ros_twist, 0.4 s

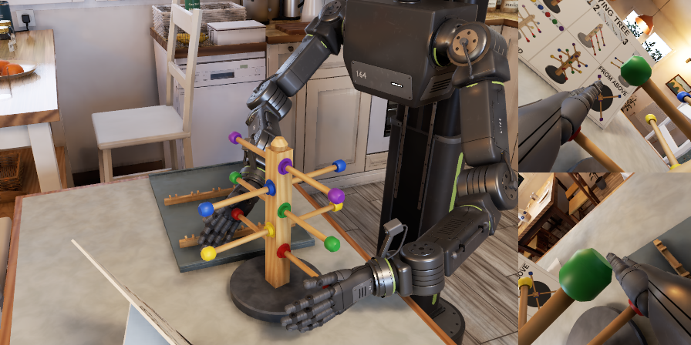R 646 142 94, 39 88 -29, 69 -48 -54, 25, tips 47 87 62, 22 120 81, 4 129 86, -14 122 82, -34 103 71. L 650 320 103, 45 -89 -7, -88 -45 12, 25, tips 47 -87 62, 23 -121 81, 3 -129 86, -15 -122 82, -33 -103 71. Base. Camera 1090 821 611, -53 -73 -44, -81 59 0

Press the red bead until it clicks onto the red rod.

right_twist: {linear: {x: 0.001, y: -0.014, z: -0.001}, angular: {x: 0.00, y: 0.00, z: 0.00}}
right_gripper: {position: 0.025}
right_thumb: {thumb_x: 0.000, thumb_y: 0.000, thumb_z: 0.000}
right_index: {index_x: 0.000, index_y: 0.000, index_z: 0.000}
right_middle: {middle_x: 0.000, middle_y: 0.000, middle_z: 0.000}
right_ring: {ring_x: 0.000, ring_y: 0.000, ring_z: 0.000}
right_little: {little_x: 0.000, little_y: 0.000, little_z: 0.000}
left_twist: {linear: {x: -0.002, y: -0.001, z: 0.000}, angular: {x: 0.00, y: 0.00, z: 0.00}}
left_gripper: {position: 0.025}
left_thumb: {thumb_x: 0.000, thumb_y: 0.000, thumb_z: 0.000}
left_index: {index_x: 0.000, index_y: 0.000, index_z: 0.000}
left_middle: {middle_x: 0.000, middle_y: 0.000, middle_z: 0.000}
left_ring: {ring_x: 0.000, ring_y: 0.000, ring_z: 0.000}
left_little: {little_x: 0.000, little_y: 0.000, little_z: 0.000}
cmd_vel: {linear: {x: 0.000, y: 0.000}, angular: {z: 0.000}}
